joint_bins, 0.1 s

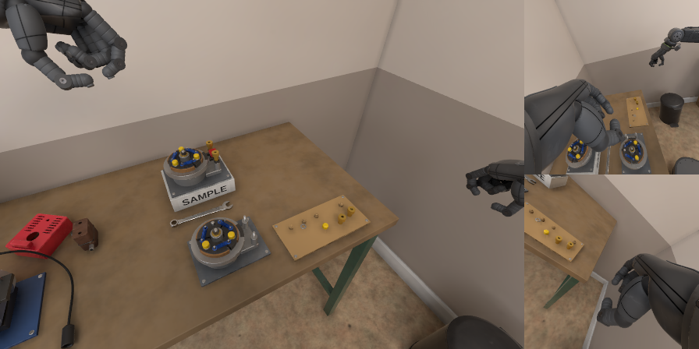R joints 123 101 -110 115 92 -66 -3, 422 -429 191, 0 0 -100, 95 31 0, 14, tips 14 21 90, 14 58 92, 6 37 62, -8 34 55, -18 33 50. L joints 129 64 -91 105 137 -72 13, 401 161 433, -25 -38 -89, -71 70 -10, 4, tips 15 -27 91, 15 -51 91, 6 -36 63, -8 -34 55, -18 -33 50. Torso joints 666. Base. Camera 136 -4 542, 73 -2 -68, -3 -100 0

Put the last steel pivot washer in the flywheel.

128 128 128 128 128 128 128 44 128 128 128 128 128 128 128 128 128 128 128 128 128 128 128 144 118 109 127 120 132 132 12 128 128 128 128 128 128 128 128 128 128 128 128 128 128 128 128 128 128 128
